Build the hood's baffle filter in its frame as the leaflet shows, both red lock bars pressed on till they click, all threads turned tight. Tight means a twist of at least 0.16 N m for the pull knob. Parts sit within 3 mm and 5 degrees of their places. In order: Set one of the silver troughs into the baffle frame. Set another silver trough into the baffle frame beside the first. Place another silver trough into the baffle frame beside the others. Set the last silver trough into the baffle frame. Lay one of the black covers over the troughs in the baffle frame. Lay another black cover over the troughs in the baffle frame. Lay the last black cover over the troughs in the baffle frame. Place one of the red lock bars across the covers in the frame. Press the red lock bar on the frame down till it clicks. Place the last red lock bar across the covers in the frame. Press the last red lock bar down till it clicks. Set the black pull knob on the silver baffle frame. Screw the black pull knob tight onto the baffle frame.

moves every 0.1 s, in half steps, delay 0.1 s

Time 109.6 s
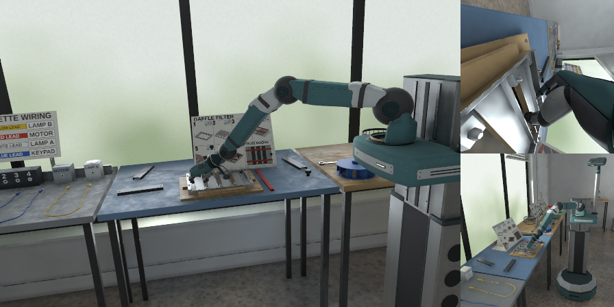C515 R457633617486576564401494485025t515519624i515573626m507545563e548532558

R501484502t500497500
R500468500t500498500
R500452500i500502500m500499502
R500444500t500501500i499501500m500499506
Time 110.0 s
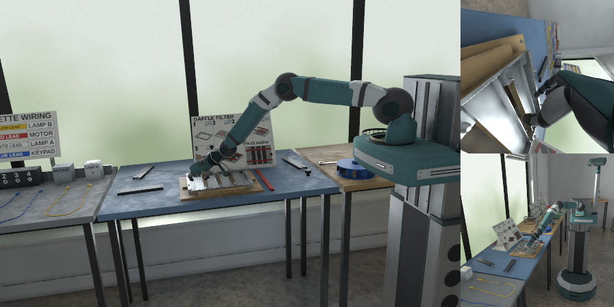C515 R457629617486576564401494485029t515516624i516576626m507545563e548529558

R501450502505496496500m500498507
R500464500511492494500m500499507
R500482500511490494500m499500505
R500494500508494494500m499501504
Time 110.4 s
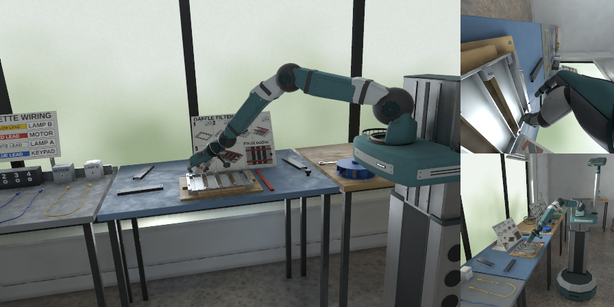C515 R457620617485573567402498480028t515517624i515577626m506543572e550521557

R500500500505496496500
R500500500
R502500499500500500500
hold
